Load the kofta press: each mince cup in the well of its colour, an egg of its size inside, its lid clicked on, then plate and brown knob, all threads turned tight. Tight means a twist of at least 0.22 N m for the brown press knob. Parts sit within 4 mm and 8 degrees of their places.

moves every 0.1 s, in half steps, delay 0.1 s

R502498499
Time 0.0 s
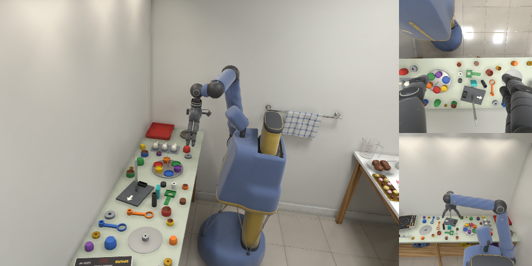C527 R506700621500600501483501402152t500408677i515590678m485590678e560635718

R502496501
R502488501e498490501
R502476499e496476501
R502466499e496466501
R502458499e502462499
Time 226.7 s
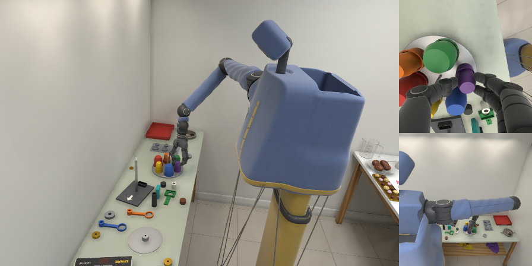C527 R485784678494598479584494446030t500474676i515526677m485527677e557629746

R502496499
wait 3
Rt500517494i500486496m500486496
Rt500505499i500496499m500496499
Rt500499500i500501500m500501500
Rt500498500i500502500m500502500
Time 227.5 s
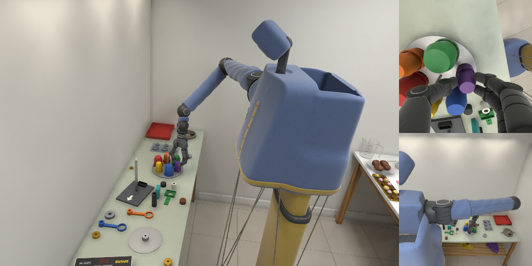C527 R485784678494598479584494446032t500473676i515527678m485528678e557629746

Rt500497500i500503500m500503500
Ri500503500m500503500
Rt500498500
Rt500497500i500502500m500501500
Ri500502500
Rt500498500m500501500
R503494496
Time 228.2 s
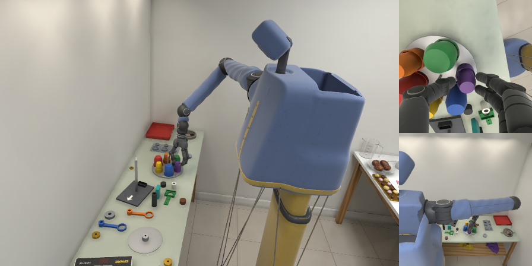C527 R485784678494598479584494446042t500467676i515532678m485532678e557629746

R503476496t500499500
R499456489503500501500
R493440463
R488436432502500499500
R482452409504500498500
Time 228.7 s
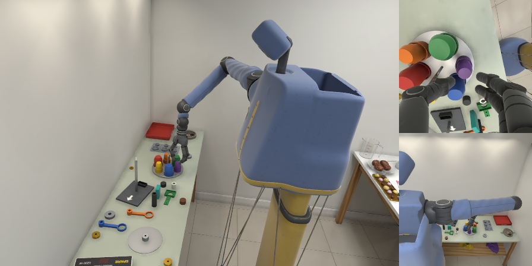C527 R484774673493598480584495446044t500466676i515532678m485533678e559627747

R480472397505500497500e415508478
R480488392e402508471
R481492390504500498500
R482494392504500498500
R483494391504500498500
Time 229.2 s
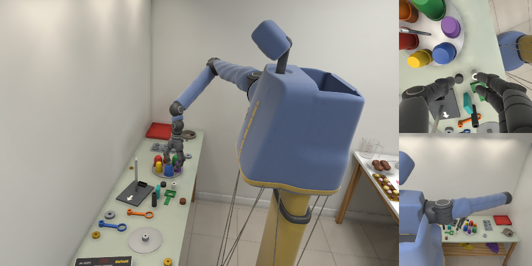C527 R478769645495599484584496445044t500466676i515532678m485533678e536629740

R482494393504500500500e393518442
R482494393504500500500e391514434
R480494392504500498500
R482494392504500498500
R482494392504500498500e401518415
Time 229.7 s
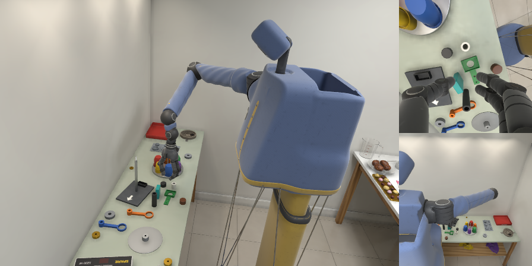C527 R473768615496599488583497445044t500466676i515532678m485533678e505634722

R481492390504500498500e401512406
R480492392504500500500e409512404
R483494393504500500500e416512400
R484498392504500498500e422510399
R481500394504500498500
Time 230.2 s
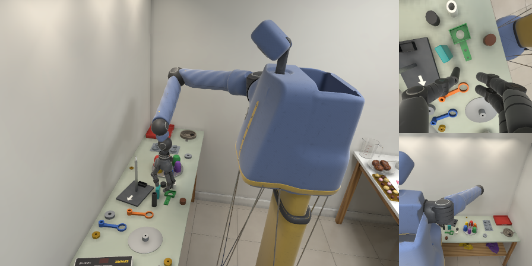C527 R467767586497600491583498445044t500466676i515532678m485533678e477638695

R481500394504500500500
R481502394504500500500
R483502393504500500500e448512389
R483502393504500498500e455510388
R482502392504500500500e460510385
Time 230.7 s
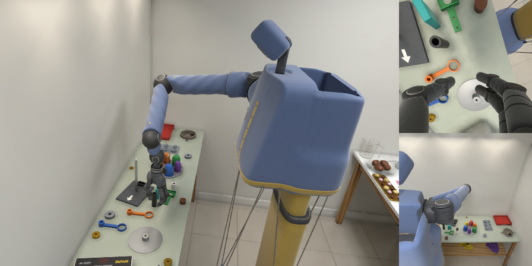C527 R461768557499600495583498445044t500466676i515532678m485533678e459642664

R483508393504500500500e468516388
R482524400e478524393
R484540408502500499500
R489548426502500499500
R493550445503500501500
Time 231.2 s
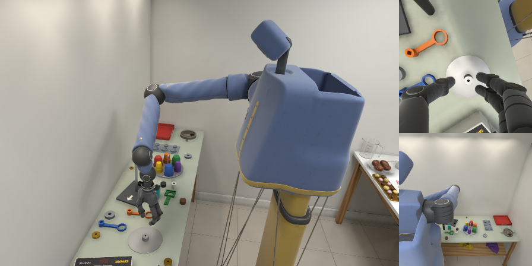C527 R456775530501600499583499445044t500466676i515532678m485533678e451647633

R495536466
R498520480
R500506491
hold
hold
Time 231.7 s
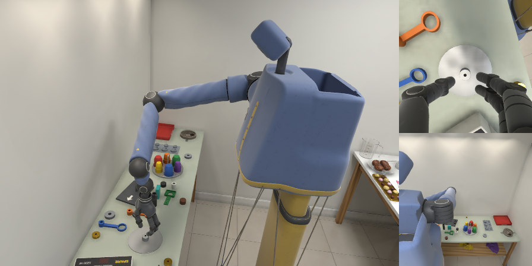C527 R455782523500600500583500445044t500466676i515532678m485533678e451653622

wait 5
R502498499
hold
hold
R500524500500502500500t500503500i500498500m500497500
R499548503t500504500i500497500
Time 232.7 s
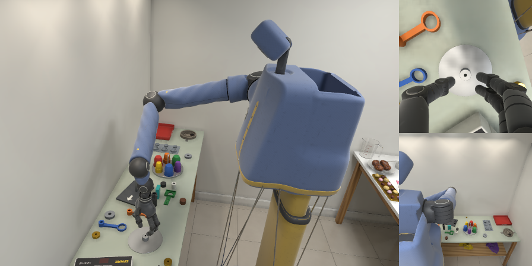C527 R455783523500600500583500444044t500466676i515532678m485533678e451653622

R501556502t500502500i500498500
R500550500501500502500t500504499i500496499m500497499
R504532498t500499500i500500501m500500501
R502514499i500500501m500500501e501506497
Rt500498501e499498498
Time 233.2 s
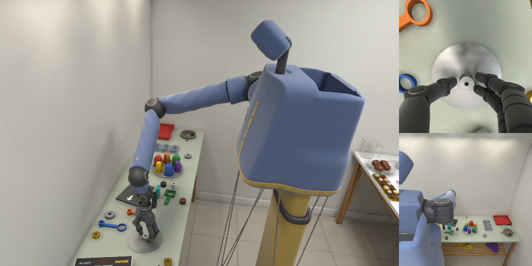C527 R454796524500600500583500444037t500470676i515529678m485530678e454662621

hold
hold
hold
Rt500505500i500495500m500495500
Ri500494500m500494500
Rt500505500i500494500m500494500
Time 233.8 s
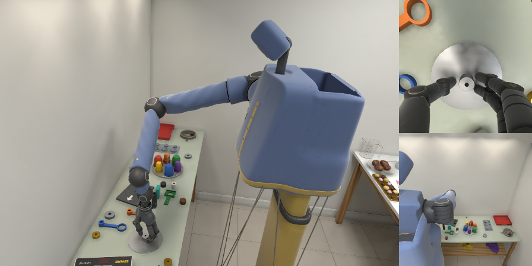C527 R454796524500600500583500444037t500469677i515529679m485529678e454661620

Rt500505500i500494500m500494500
Rt500505500i500494500m500494500
Rt500505500i500494500m500499500
Rt500501499i500498499m500498499
Rt500510496i500492497m500491497
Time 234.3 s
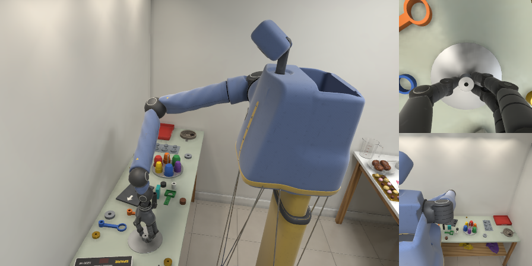C527 R454796524500600500583500444024t500476677i515521679m485523679e454661620

Rt500517493i500487495m500484495
Rt500518493i500486495m500484495
R503494496t500518493
R503476496
R502452499
R503424510t500520492i500486495m500483494
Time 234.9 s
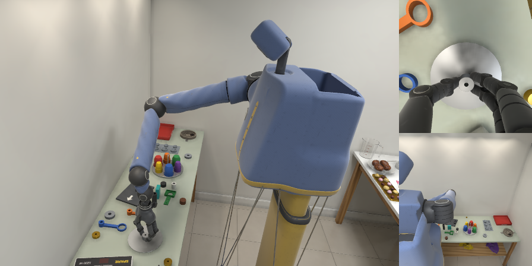C527 R455793524500600500583500444021t500477676i515519678m485521678e453661621

R505406522t500522491i500484494m500481493
R507404542t500525489i500482492m500479491e490438553
R511416558e496442564
R514436575m500479492e505456579
R512454589502502499500i500482493e513464594
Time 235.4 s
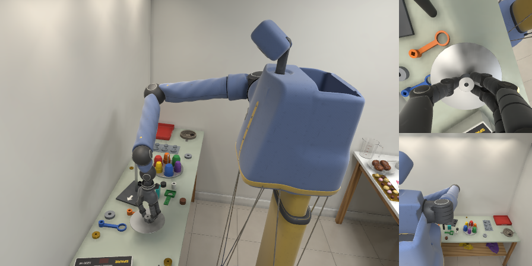C527 R456770535499600500583500444020t500478676i515518678m485521678e451646633

R514470597e520474599
R515480599e526480597
R516488601e532484599
R515490599e537486601
R515490601e542484602
